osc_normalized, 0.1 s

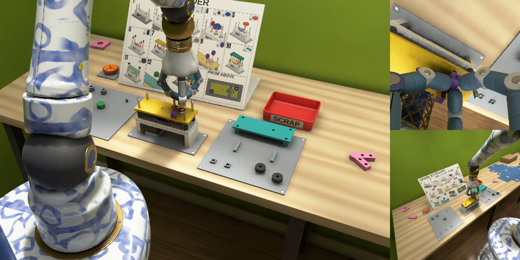R 473 -56 109, 1 0 -100, -12 -99 0, 10, tips 0 -14 132, 12 6 132, -11 6 132. Base. Camera -343 -363 694, 75 25 -62, 31 -95 -1

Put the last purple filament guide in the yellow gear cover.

[0.000, -0.003, -0.006, 0.000, 0.000, 0.000, 1.00, 0.000, 0.000, 0.000, 0.000, 0.000, 0.000, 0.000, 0.000, 0.000, 0.000, 0.000, 0.000]
